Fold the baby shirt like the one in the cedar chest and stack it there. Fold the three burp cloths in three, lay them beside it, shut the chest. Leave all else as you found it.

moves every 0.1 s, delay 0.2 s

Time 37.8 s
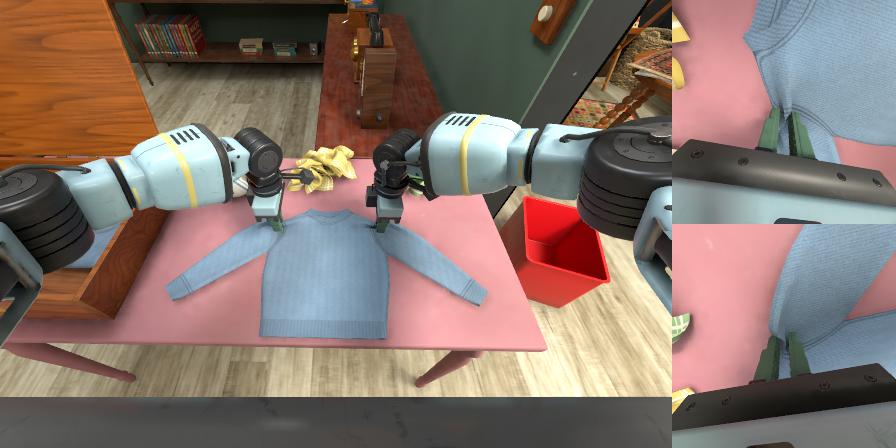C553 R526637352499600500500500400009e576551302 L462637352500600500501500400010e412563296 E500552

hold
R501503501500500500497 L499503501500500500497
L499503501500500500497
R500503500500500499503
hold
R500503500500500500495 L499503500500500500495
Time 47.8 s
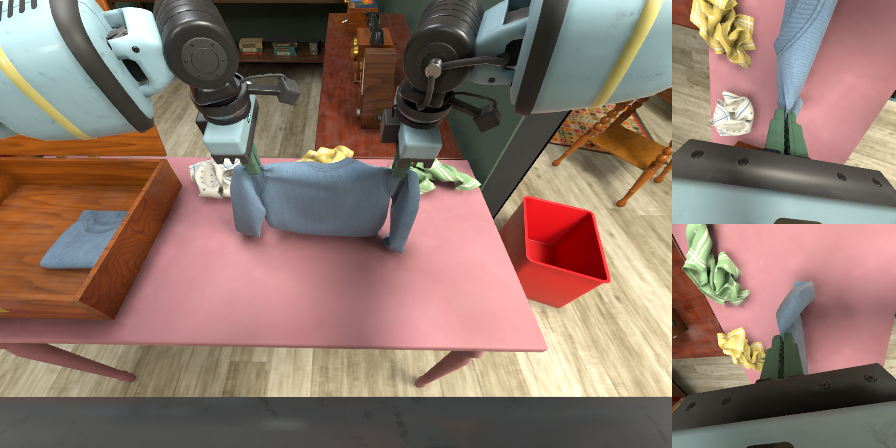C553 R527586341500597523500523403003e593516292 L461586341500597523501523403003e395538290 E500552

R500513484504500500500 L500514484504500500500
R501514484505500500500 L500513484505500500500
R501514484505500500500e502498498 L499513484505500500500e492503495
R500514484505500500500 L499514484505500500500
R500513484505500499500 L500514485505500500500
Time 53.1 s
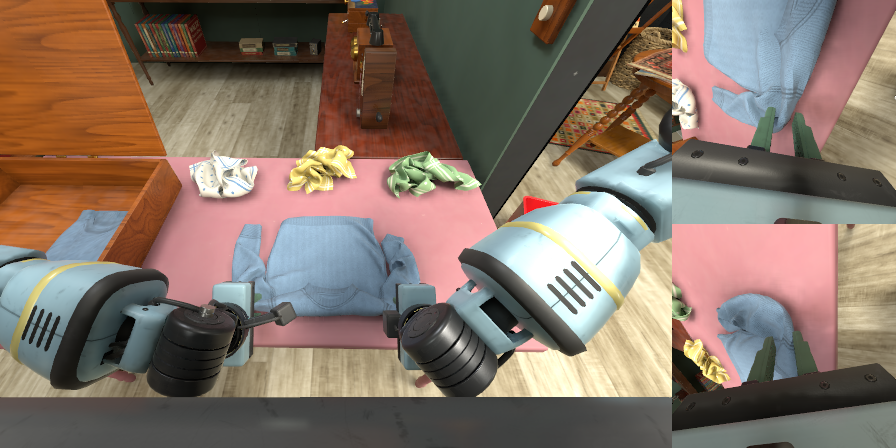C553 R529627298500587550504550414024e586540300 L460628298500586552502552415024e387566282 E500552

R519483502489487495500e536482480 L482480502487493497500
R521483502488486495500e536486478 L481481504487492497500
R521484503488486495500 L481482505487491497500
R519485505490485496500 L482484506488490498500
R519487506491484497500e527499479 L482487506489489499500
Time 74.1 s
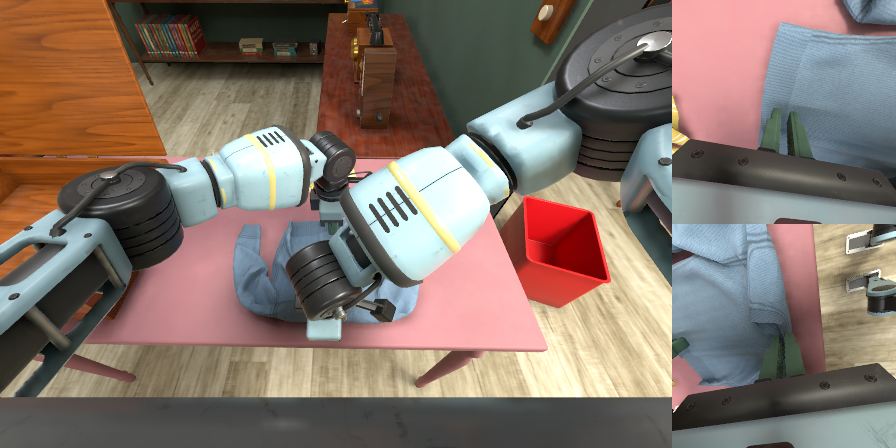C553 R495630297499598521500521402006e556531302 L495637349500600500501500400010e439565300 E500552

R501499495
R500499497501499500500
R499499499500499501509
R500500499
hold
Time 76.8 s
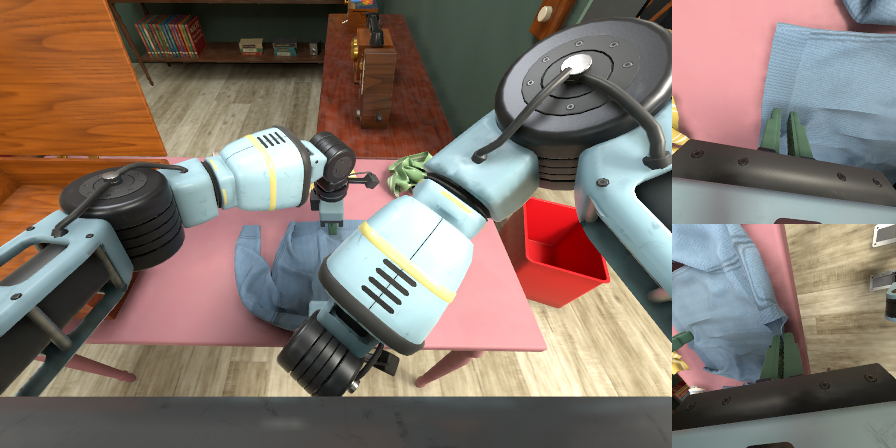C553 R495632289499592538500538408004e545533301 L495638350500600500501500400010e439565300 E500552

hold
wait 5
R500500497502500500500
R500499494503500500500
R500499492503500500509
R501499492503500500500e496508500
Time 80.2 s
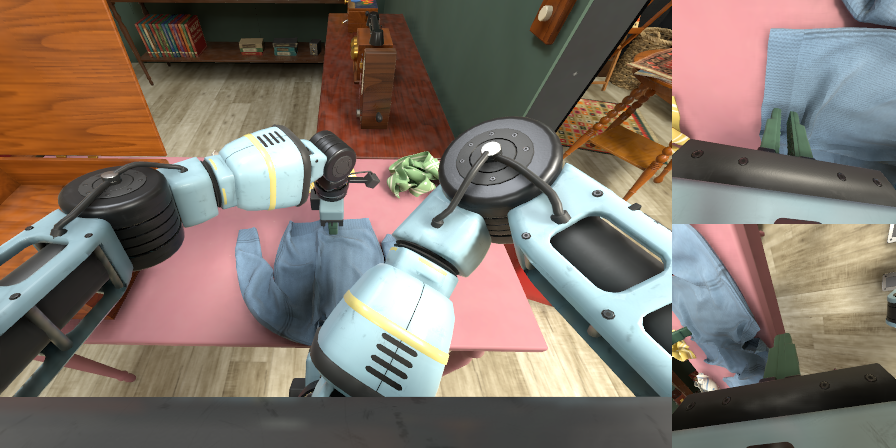C553 R495634275499586551500551414000e539551300 L495637349500600500500500400010e439565300 E500552

R514480512490499500500 L500476499500499500500
R516481513491498500500 L496479499500496500500
R519484513491496499500 L490482499499493500500
R523486513492493498500 L482484499499491500500
R525486513493491498500e543478494 L475485498500491500500e473489500
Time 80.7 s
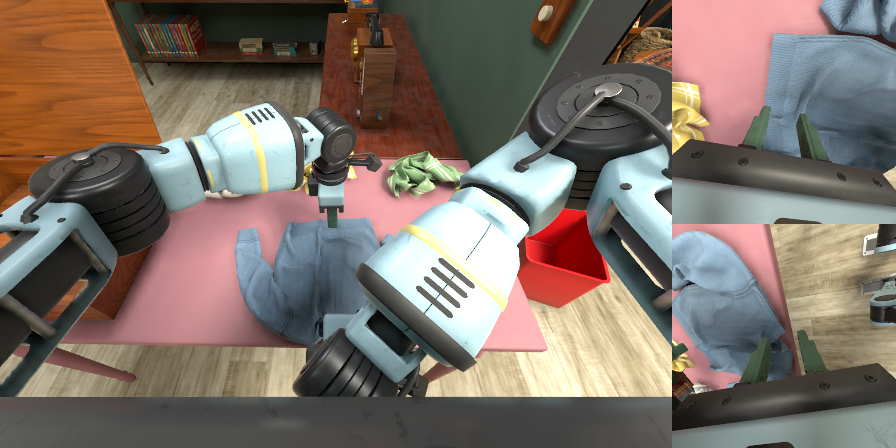C553 R503623282499594534502534406036e563538303 L494624349500600500504500400036e434558301 E500552

R527487514493490498500e545478491 L468486497500491500500
R530488515492490498500e546481487 L463487496500491500500
R532490515492490498500 L460489495499490500500
R533490515493490498500 L459490494499490500500
R532491515493490498500 L461491493500491500500
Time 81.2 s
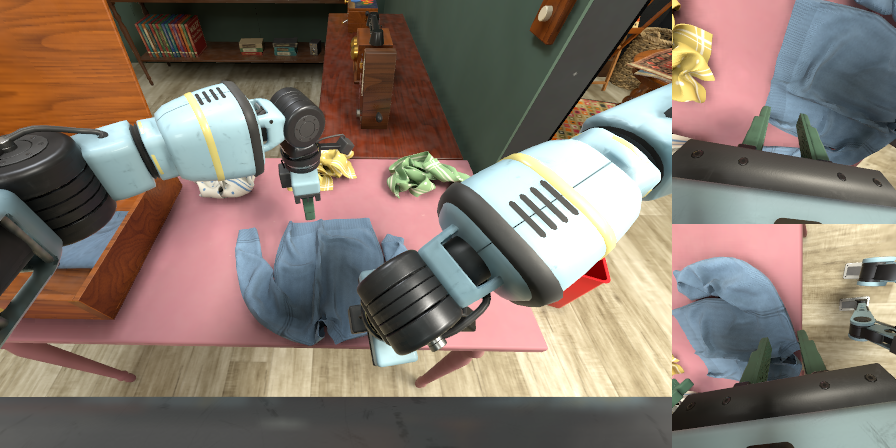C553 R518616290498598520519520404036e588527298 L478616347500600501522500402036e416553299 E500552

R532492516493490497500 L463491493500490500500
R531494516494489498500e530494482 L466492492499489500500e470493488
R530495516496487499500 L469494491499488500500
R529495516498487499500 L470494491500488500500
R528495515498487499500 L471494491500488500500
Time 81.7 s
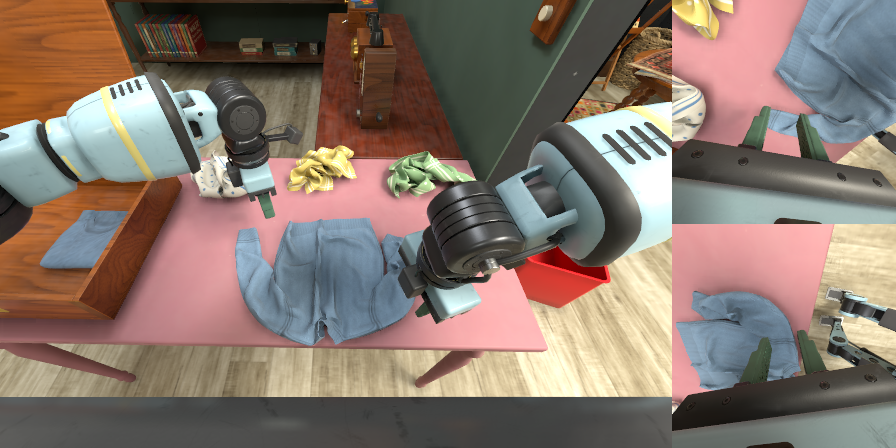C553 R535612298499600507538507408036e607524288 L458611343501600500540500409036e398551292 E500552

R527495515498487499500 L471494491500488500500
R526496515498487499500 L472495491499488500500
R526497514498488499500 L473496492499489500500
R525498514498489499500e513501488 L474497492500489500500
R523498513498489499500e510500490 L476498492500490501500
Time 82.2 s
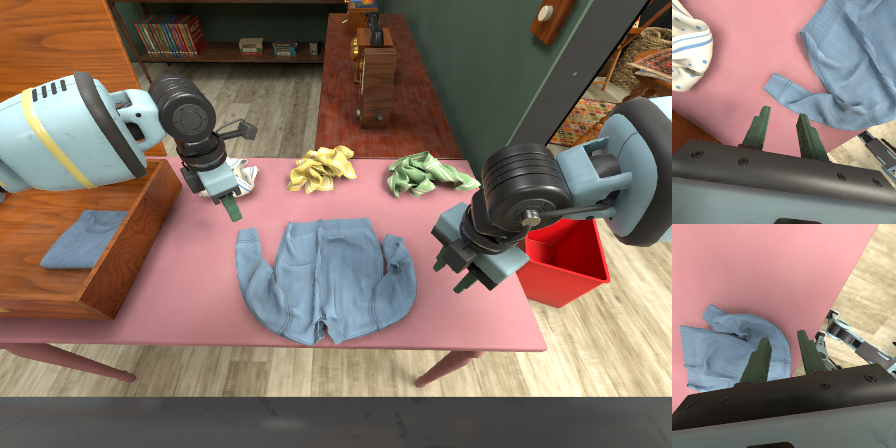C553 R549609306499600503558503418036e617525281 L444608338501600500558500419036e388550286 E500552

R520498511499490500500e508501493 L479499493499491500500e485495488
R512500507499494500500 L487499495499495500500e491496492
hold
hold
R500500500
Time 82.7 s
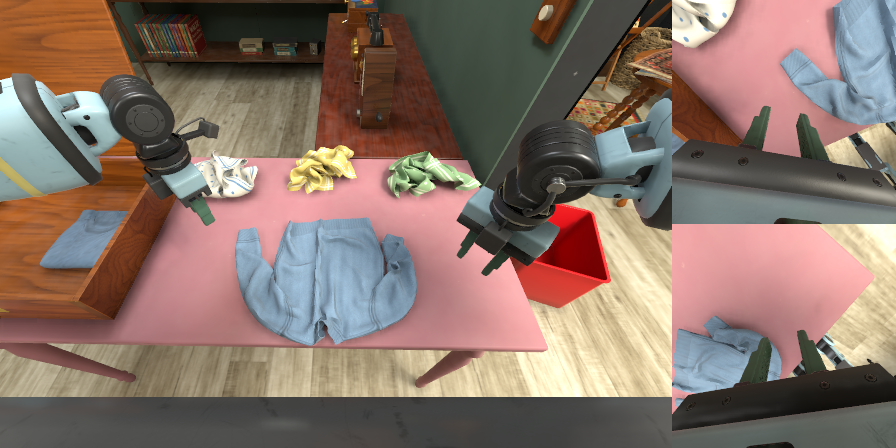C553 R560608312500600500571500430036e622526275 L433607334501600500571500429036e379549279 E500552

R497500502500499500494 L502501501500499500494
R484500516500496500500 L515501506500495500500
R469501530500492500500 L528501511500491500500
R460503538500489500500 L536503515500489500500
R459504539500487500500 L537504515500487500500
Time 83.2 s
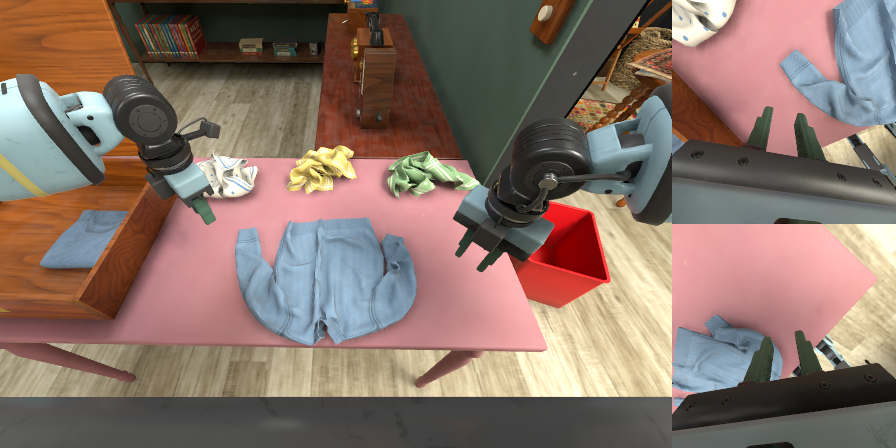C553 R557608315500600499573500432030e619526279 L435607335500600500573500432030e381549281 E500552

R460505538501487500500e455506529 L536505514500487500500e531501520
R461506537501486500500e455507525 L535506513500487500500
R462508536501486501500 L533508512500486500500
R465510534501486501500 L531511512500485499500
R470512530501485500500 L528512511500485499500
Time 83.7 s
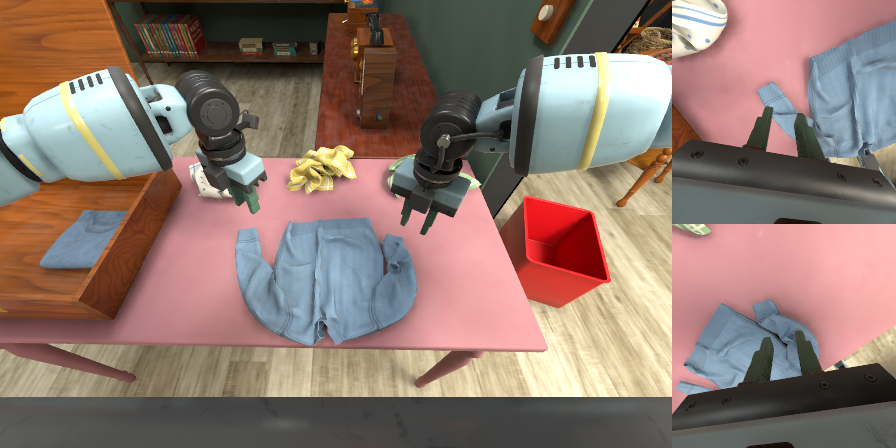C553 R533611336501600499588499453030e591531297 L456610344500600500588500453030e401551294 E500552

R473513526501485500500 L525513509501485500500
R477515522501485500500 L520515507501485500500
R481516519501486500500 L517516506500486500500
R486517515501486500500 L513517506500486500500
R490517510501486501500 L509518504500486500500
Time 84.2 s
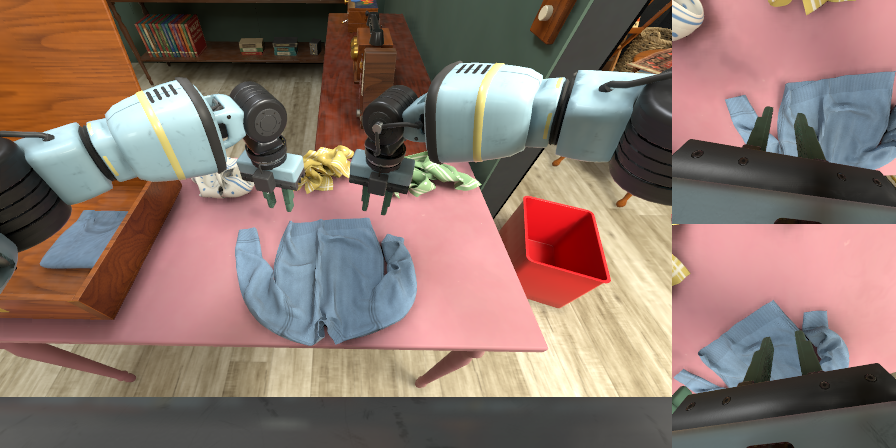C553 R518618351501600499598499479030e572541303 L469617349500600500598500480030e414556298 E500552

R494518506501488501500 L505518502500489500500
R497520503500491500500 L502520501500492500500e504507499
R499526501500495500500 L501525500500495499500
R500529501 L500528500
R500522500 L500521500
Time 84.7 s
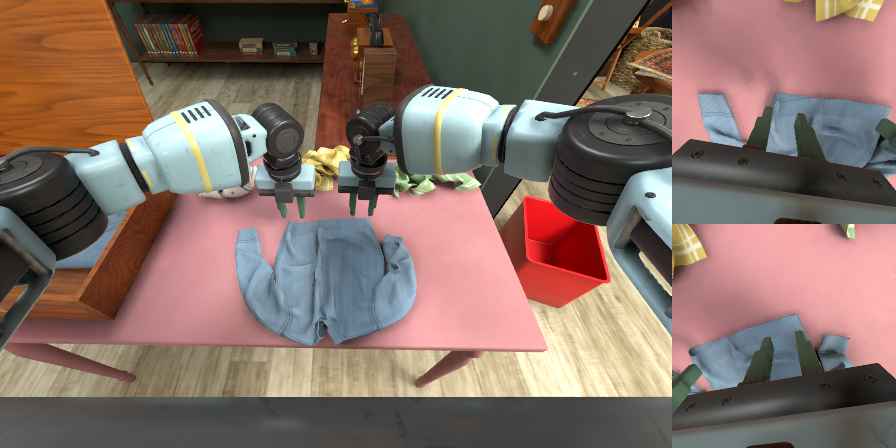C553 R514628354500600499600500500030e565549303 L473628351500600500600500500030e418561298 E500552

R500511500 L500510500
R501505500 L500505500
R501505500 L500505500
hold
R500503500 L500501500
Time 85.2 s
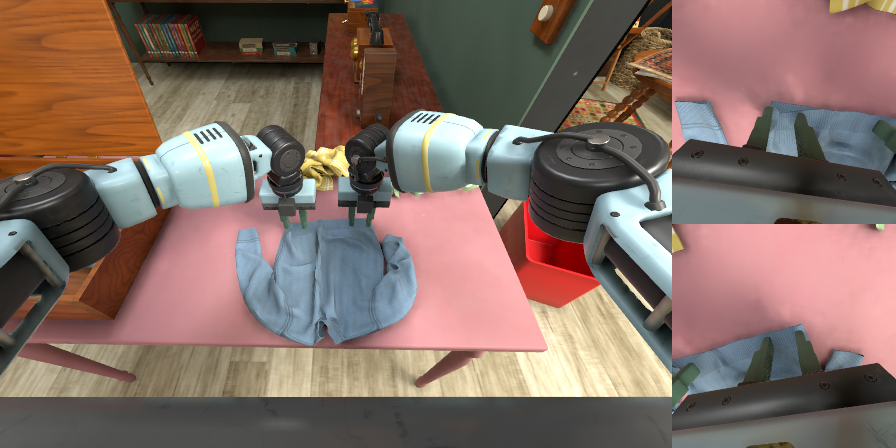C553 R514637355500600500600500500030e564554303 L473636351501600500600499501030e419564298 E500552

hold
hold
R500503500500500500493 L500500501500500500495
hold
L500500500500500500494
L500500500500500500490
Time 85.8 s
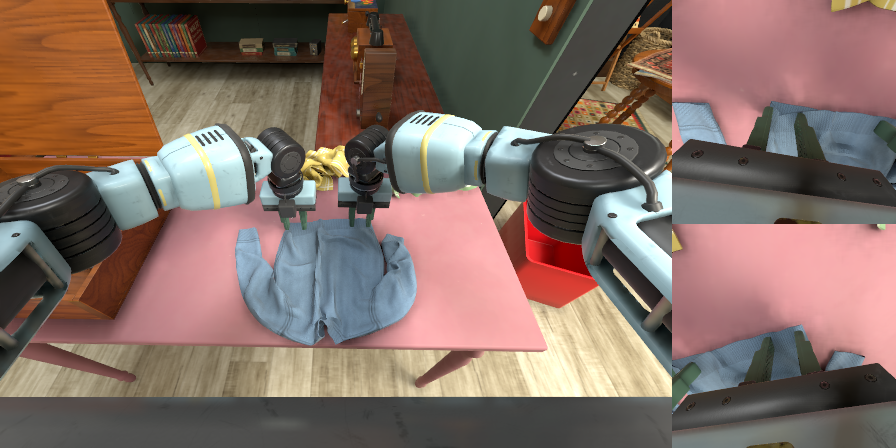C553 R514637355500600500600500500023e564554303 L473636351500600500600500501025e419565298 E500552

hold
R500503500500500500496 L500500501500500500505
hold
R500503500500500500494 L500500500500500500493
hold
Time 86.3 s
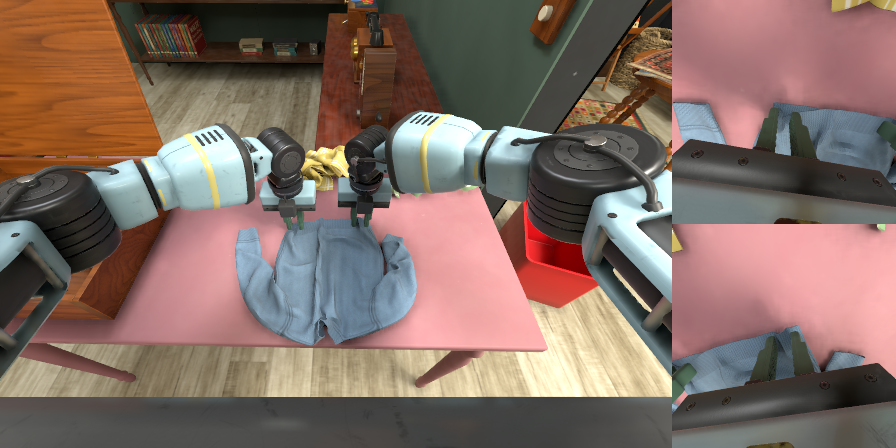C553 R514637355500600500600500501020e564554303 L473636351500600500600500501020e419565298 E500552

hold
hold
R501503499499500500496 L500500501500500500497
L500500501500500500497
hold
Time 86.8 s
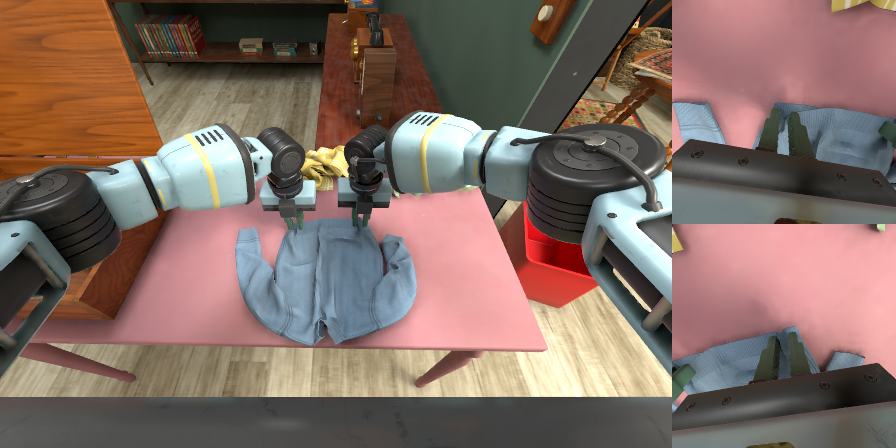C553 R514637355501600500600499501010e564554303 L473636351500600500600500501010e419565298 E500552

hold
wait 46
R500503499500500500497 L500501500500500500497
hold
hold
R501503500499501500503
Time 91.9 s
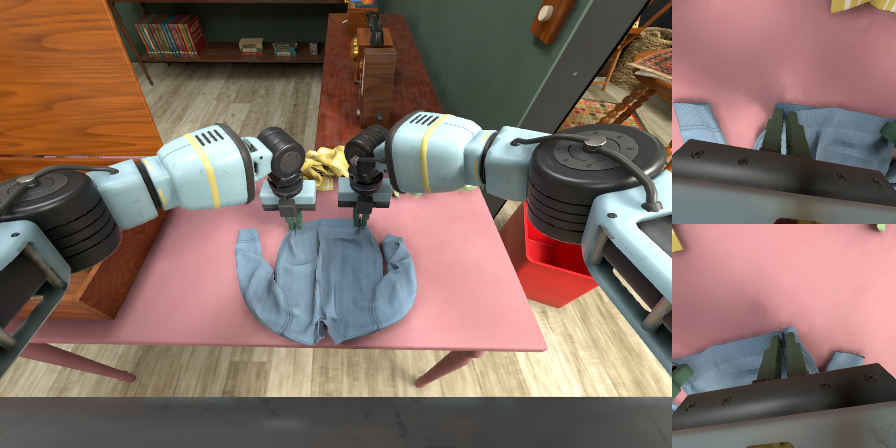C553 R514637355500600500600500501005e564554303 L473636351500600500600500501005e419565298 E500552

R501503500499501500495 L500500500500500500495
R500503499500500500500
hold
hold
hold
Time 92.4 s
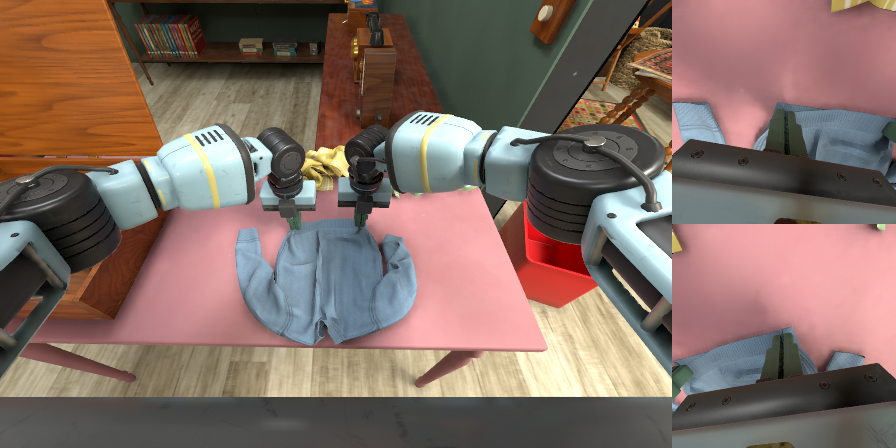C553 R514637355500600500600500500003e564554303 L473636351500600500600500501003e419565298 E500552

hold
R501499501 L500497503
R502495502 L499493505
R502493503 L499492506
R502494504 L499494506
R502496505 L499497507
R502498505 L499499509
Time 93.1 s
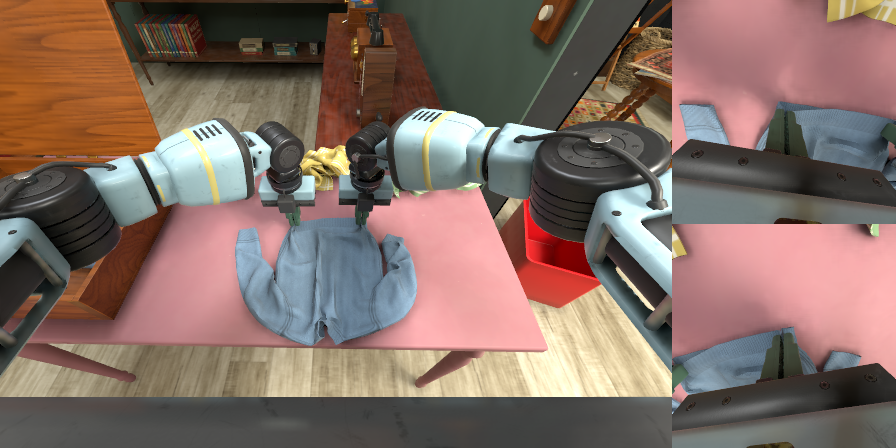C553 R515635355500600500600500500003e564553303 L472634352500600500600499501003e420564298 E500552

R503500506 L499500510
R503501508 L499500510
R503501508 L499501510
R503501508 L498501511
R503501509 L499501512
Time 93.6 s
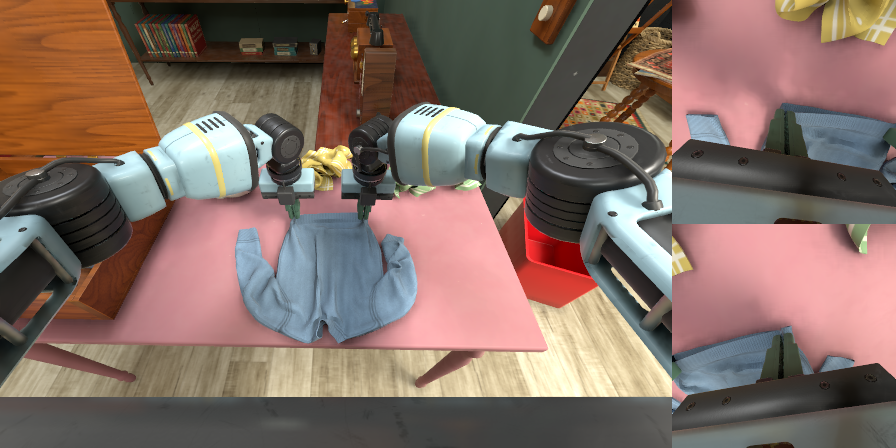C553 R516634359500600500600500500003e562554303 L472633357501600500600499501003e424563299 E500552

R504501510 L499501513501500501500
R504501511 L499502513
R503502511 L499502512
R503502511 L499502512
R503502509 L498502511
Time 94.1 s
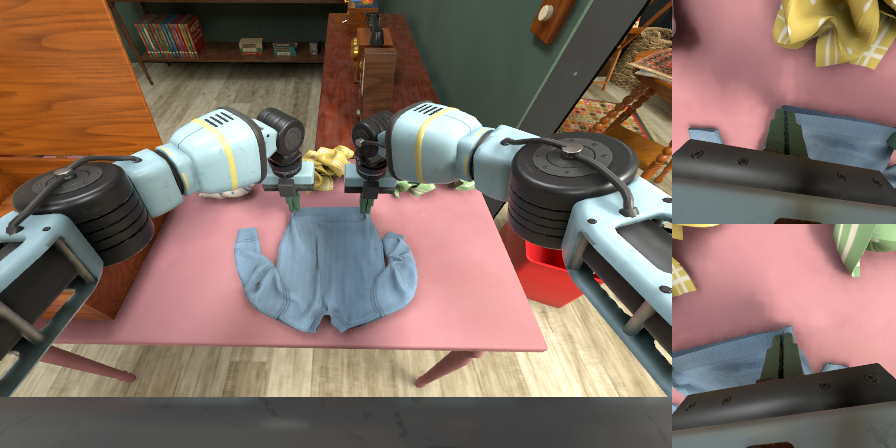C553 R518635364500600500600500500003e558556303 L471633363500600501600500501003e430564300 E500552

R503501506 L499501506
hold
hold
hold
hold
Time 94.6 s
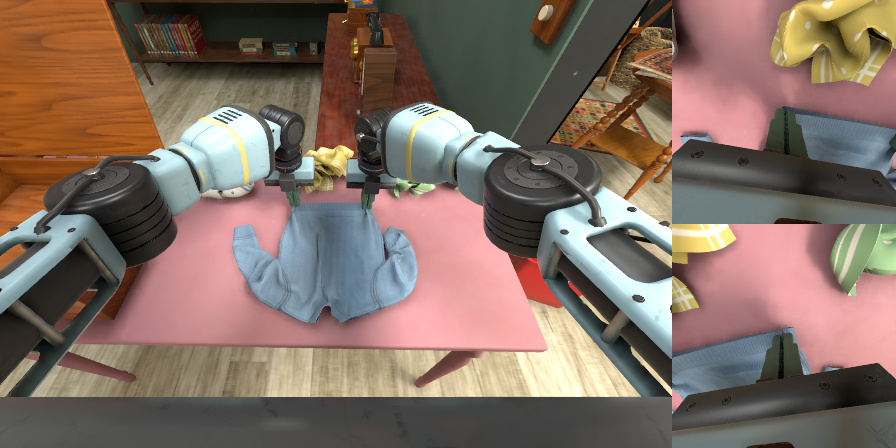C553 R519635367500600500600500500003e553559302 L471634367500600501600500501003e437564300 E500552

R501501500 L500503500
R501503500 L500505500
R500504500 L500506500
R500504500500500500510 L499506501500500500510
R502502500500500500509 L498504500
R504501500500500500509 L496502500500500500512
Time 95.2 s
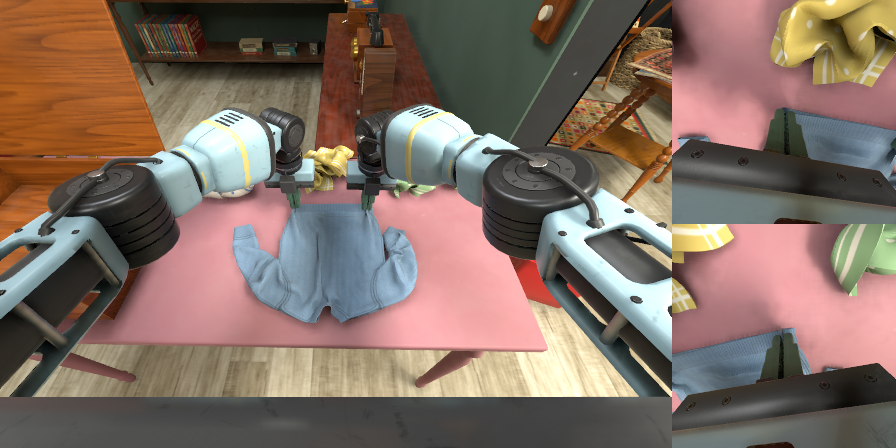C553 R519636367500600500600500500003e552560301 L471636368500600501600500501003e438565300 E500552

R504501500 L496500500
R505501500500500500507 L496500500500500500508
R505501500 L496500500
R504501500500500500508 L496500500500500500507
R504501500 L495500501
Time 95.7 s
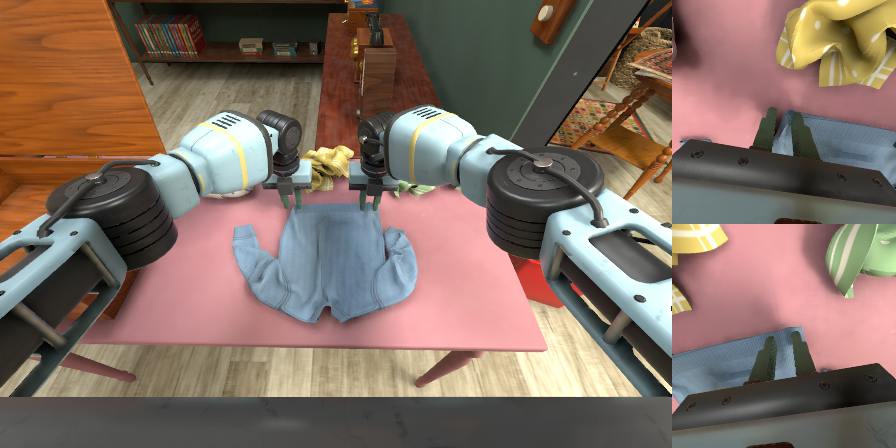C553 R521637367500600500600500500023e555560302 L469637368500600501600500501023e436565300 E500552

R505499500 L496499500
R504489499 L498488499
R501478498 L499477499499500500500e491485503
R499473497 L499474498
R500477495 L500478495
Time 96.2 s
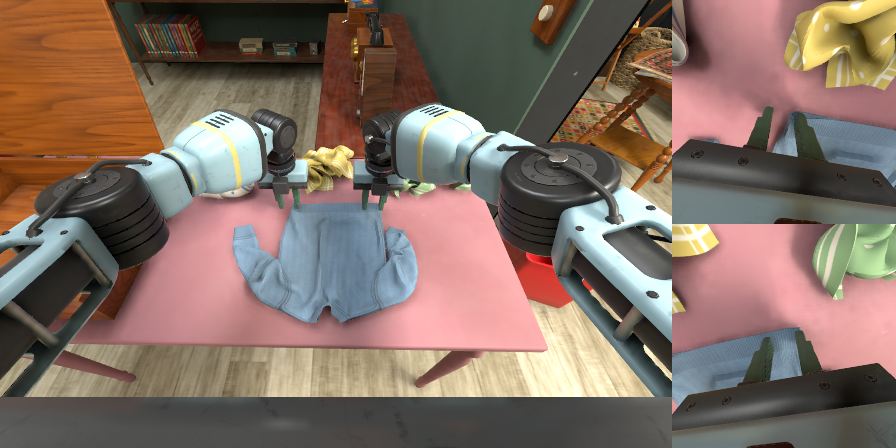C553 R523635367500600500600500500031e558558302 L467635367500600501600500501030e433564299 E500552

R501484492e513482502 L500484491
R501488488e517483500 L500488487
R502491481 L498491480
R503492474 L498492474
R505492468 L498492468
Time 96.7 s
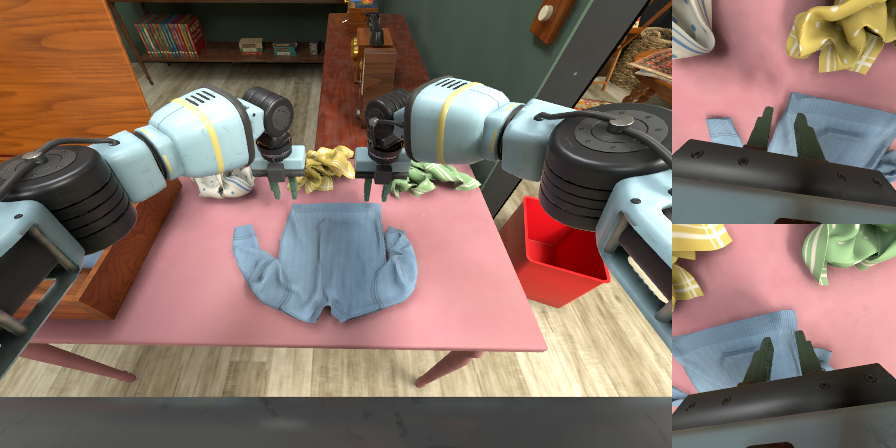C553 R523624363500600500600500500031e569546303 L467624363500600500600500501030e422558299 E500552

R505493464 L498493464e469495492
R505495461 L497495461e471495492
R505496460499500499500 L498496460499501500500
R504498461 L499498461
R502498463 L500499463
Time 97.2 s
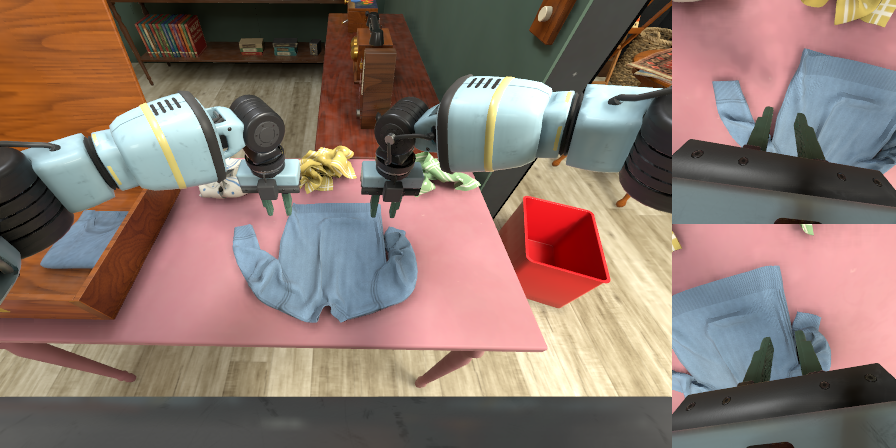C553 R526621345500600501600500500031e585538300 L466620344500600500600500501030e405556295 E500552

R501500463e514490494 L501501462
R500502462e511492495 L503502461
R498503460e508494496 L503504459
R496506459e506495497 L503506459
R495507463 L503507463
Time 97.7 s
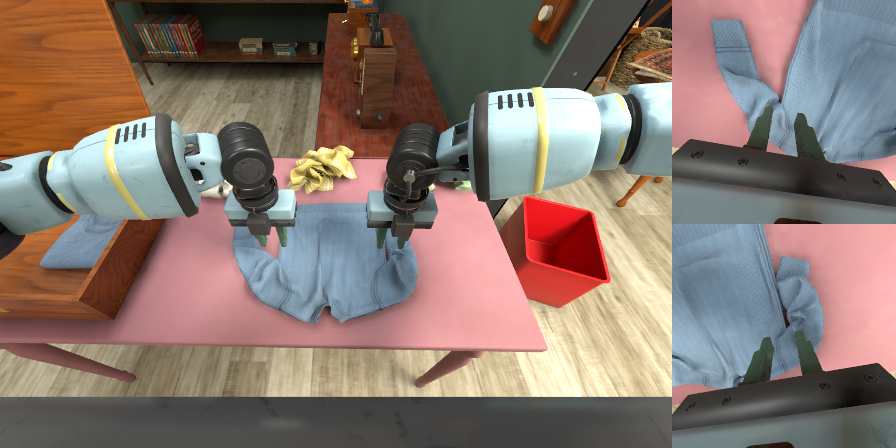C553 R527620326500600500600500500031e591534298 L466620325500600500600500500030e398557291 E500552

R496508468 L503508468
R497509475 L502509475
R498510482 L501510482
R499513490 L501513491e500504500
R499517497 L501517496
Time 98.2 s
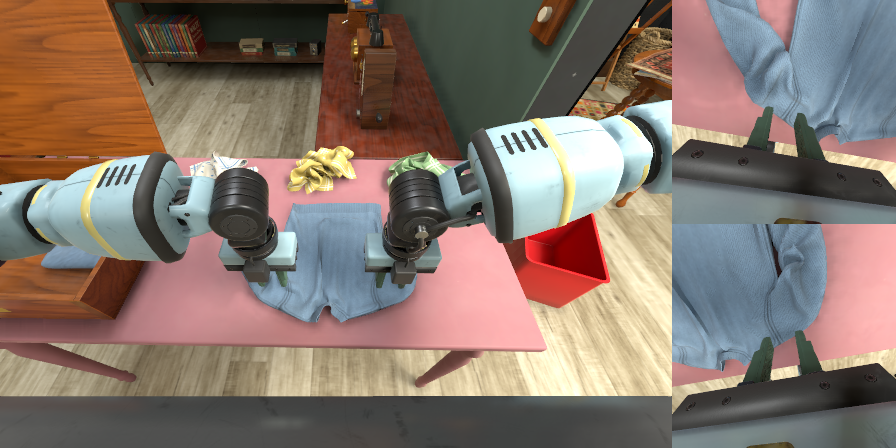C553 R525625307500600500600500500031e592535297 L468625306500600500600500500030e394561288 E500552

R500522500 L500522500
R500524501 L500525500
R500518500e496510502 L500518500
R499509500e495502502 L500509500
R500504500 L500504501
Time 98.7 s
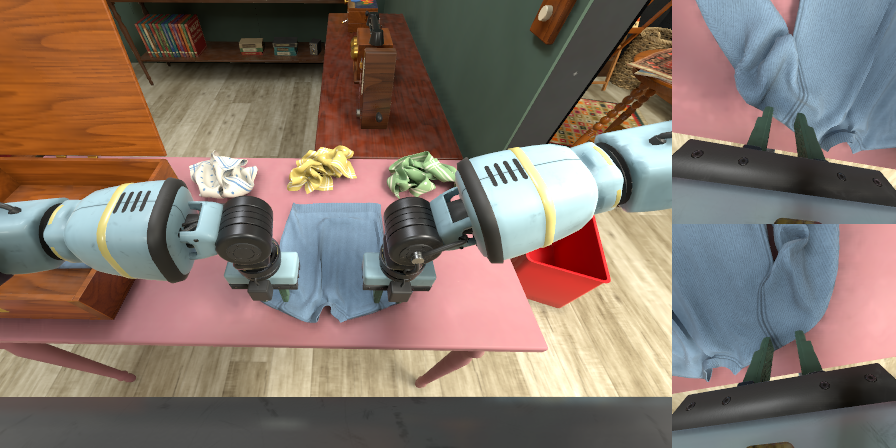C553 R525634305500600500600500500031e591540298 L468634304500600500600500500030e395565288 E500552

R500504500 L500505500
hold
R500501500
hold
R500501500
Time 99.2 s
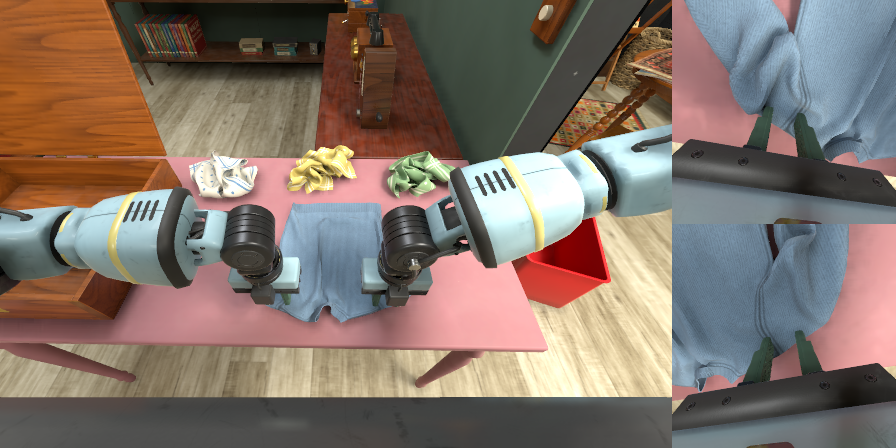C553 R524637305500600500600500500031e589541299 L468637304500600500600500500030e395567288 E500552

R500501500500500500493 L500501500500500500494
hold
hold
hold
R500501500500500500495 L500500500500500500495
hold
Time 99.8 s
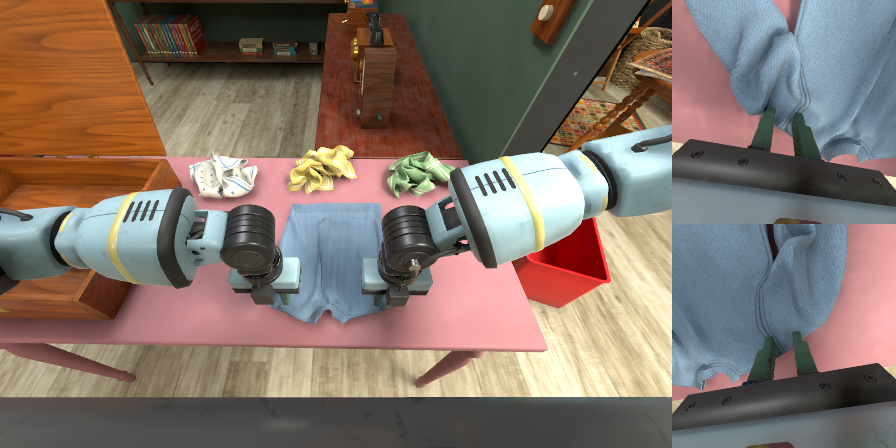C553 R524637305500600500600500500024e589541299 L468637304500600500600500500024e395567288 E500552

R500501500500500500495 L500501500500500500495
hold
hold
hold
R500501500499500500496 L500500500500500500496
hold
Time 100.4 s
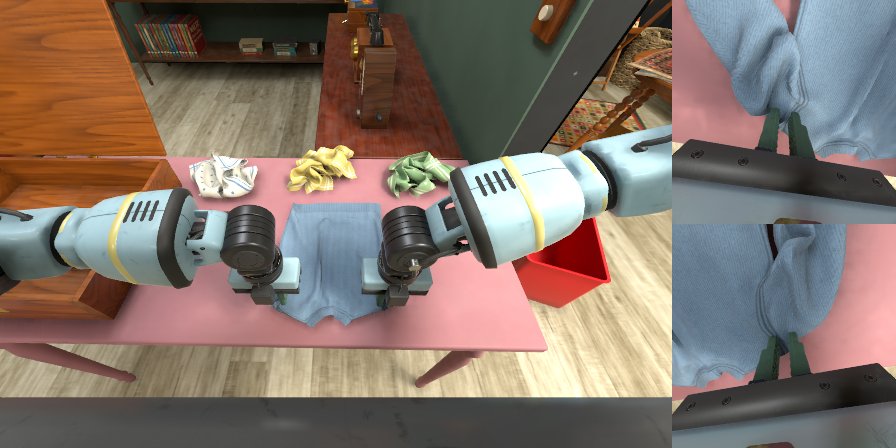C553 R524637305500600500600500500014e589541299 L468637304500600500600500500014e395567288 E500552

R500501500500500500500
hold
R500501500500500500497 L500501500500500500497
R500501500500500500497 L500501500500500500497
hold
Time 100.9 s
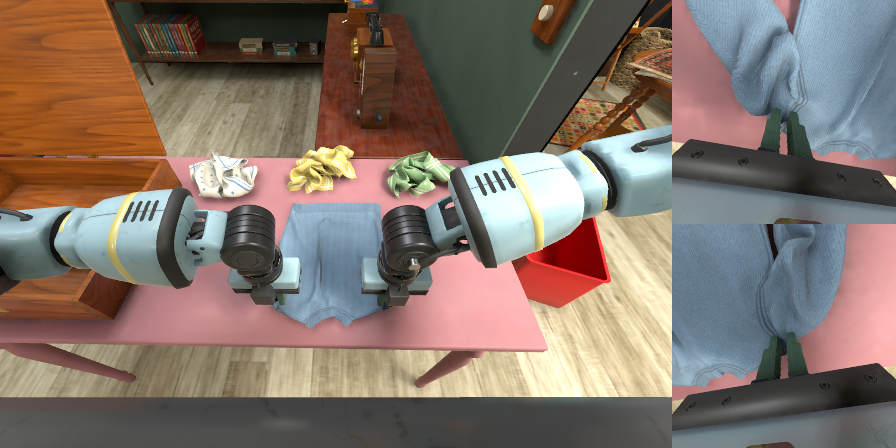C553 R524637305500600500600500500005e589541299 L468637304500600500600500500004e395567288 E500552

hold
R500501500500500500495 L500501500500500500495
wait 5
R501497499 L499497499
R501494498 L498494498
R501493497 L497493497
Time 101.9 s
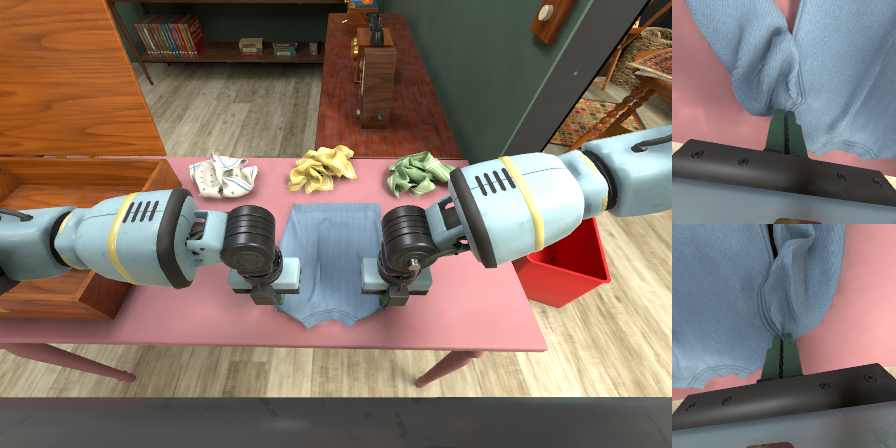C553 R524637305500600500600500500002e589541299 L468637304500600500600500500002e395567288 E500552

R501495496 L496494496
R502497494 L495496497
R503499494 L494499497
R504501494 L493501497
R504502495 L493502497
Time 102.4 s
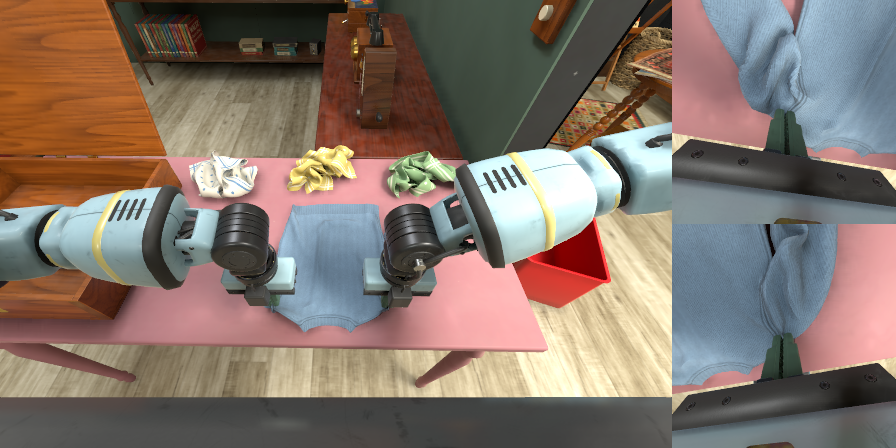C553 R525634303500600500600500500002e591539298 L467634302500600500600500500002e393565286 E500552

R502501496 L496501498
hold
hold
hold
hold
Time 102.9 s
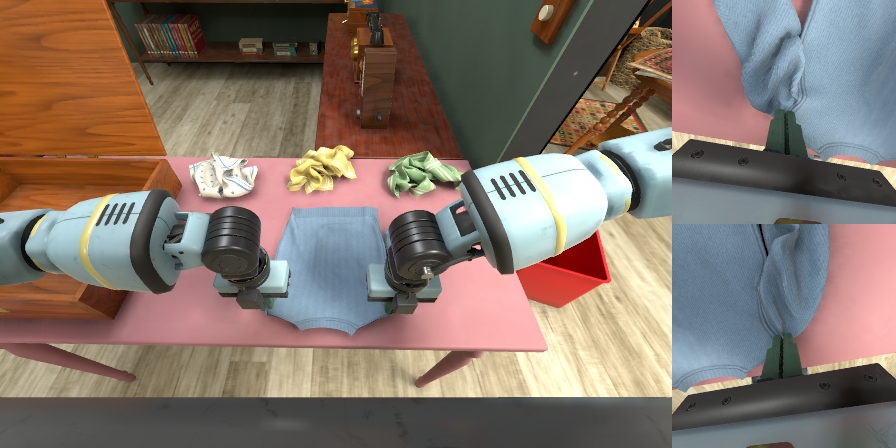C553 R526634301500600500600500500002e592540298 L464634301500600500600500500002e391565285 E500552

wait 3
R500502500 L500502499
R500504500 L499505499
R501506500 L499506500
R501505500500500500510 L499505501500500500510
R502503500 L498503500
R504501501500500500509 L497501500500500500508
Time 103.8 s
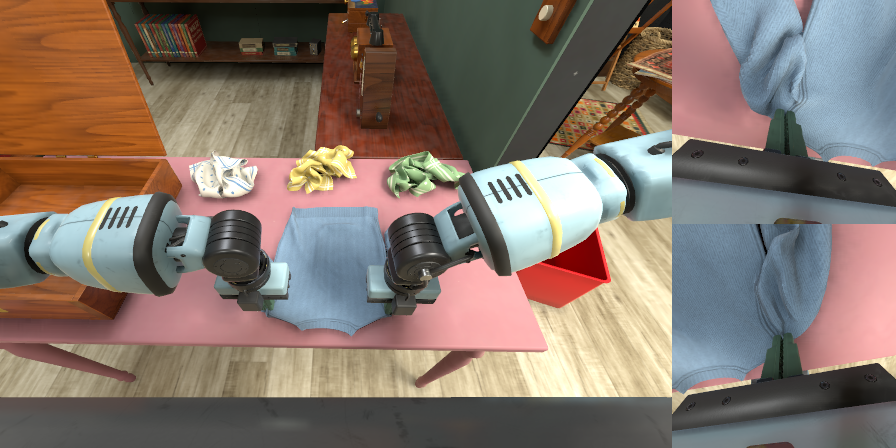C553 R526636301500600500600500500006e592541298 L464636301500600500600500500007e391566285 E500552

R504500500 L496500500
R504500500500500500508 L495500500500500500507e497495499
R505500500 L495500500
R505500500500500500507 L496499501500500500508
R504500500 L496500500
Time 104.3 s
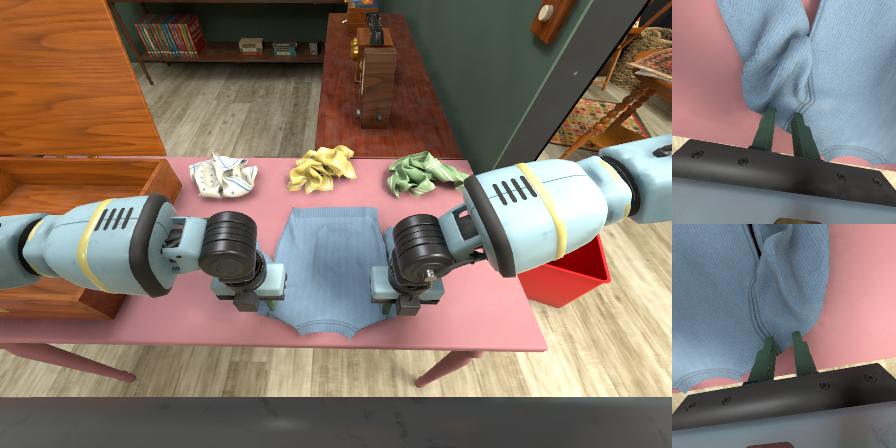C553 R528637301500600500600500500023e593541297 L462637301500600500600500500022e389566284 E500552

R504498500 L496498500
R503489500 L496487500
R502478501 L497474501
R503474502 L497471502
R503476502500499500500 L496476503500502501500
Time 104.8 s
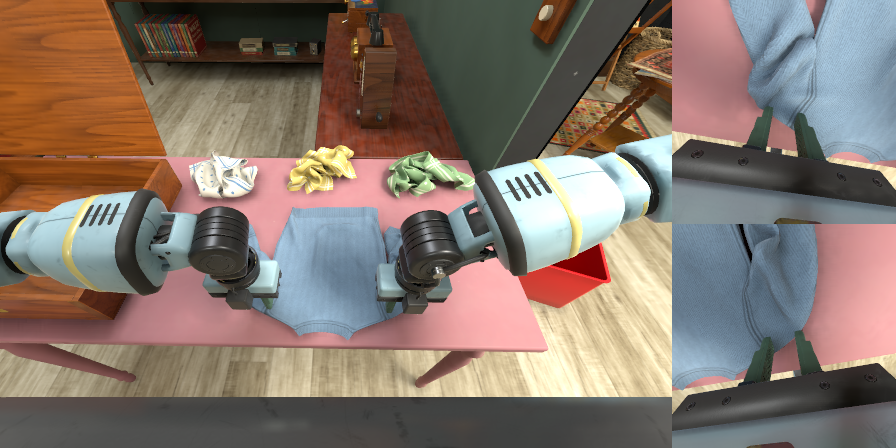C553 R531632301500600500600500500030e597538296 L460631301500600500600500500030e387562283 E500552

R504482503500497500500e503487496 L495483506500507501500
R504487506500494500500e504489496 L494489508500511500500
R505490510500492500500e505493496 L492491512500513500500
R505491515500491500500e504494497 L491491516500514500500
R506494519500491500500e503497498 L489494519499514500500
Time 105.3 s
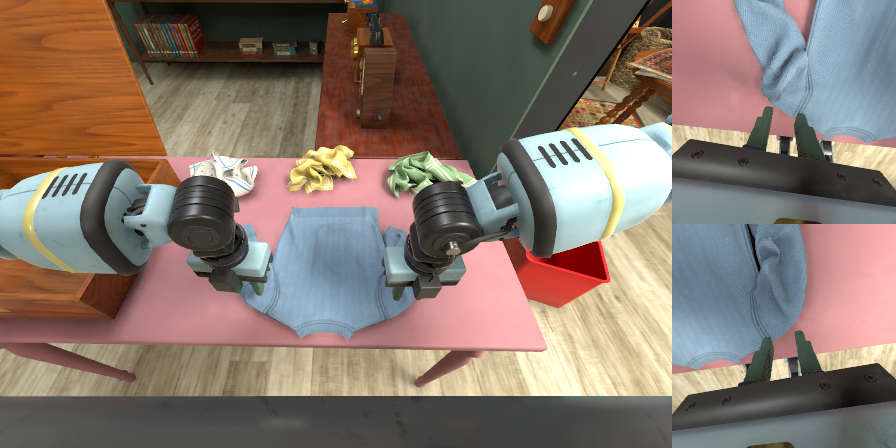C553 R532623304500600500600500506030e600533294 L457623305500600500599500488030e385558283 E500552

R506492524500491500500 L488492524500514500500
R506492527500491500500 L487493528501514500500
R507495530500491500500 L485495531501514500500
R507496534501491500500 L484496533500513500500
R507496536501491500500 L484497535500513501500e504494504
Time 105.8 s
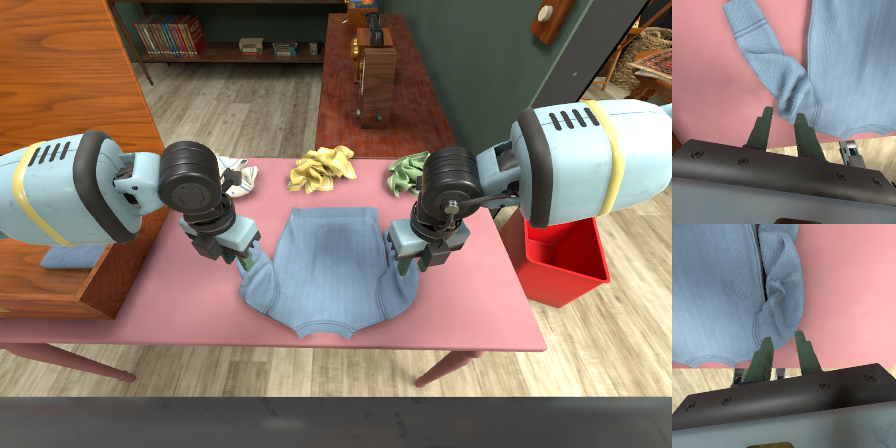C553 R536619316500600500597500523030e601531293 L451619317500600500593500462030e383554282 E500552

R507497538500492500500 L484498536500513501500e506494506
R508498538500492500500 L484498537501512500500e507496506
R508499538500492500500 L484499536501511500500
R506499535501493500500 L485498534501510500500
R504501521 L490501520500507500500
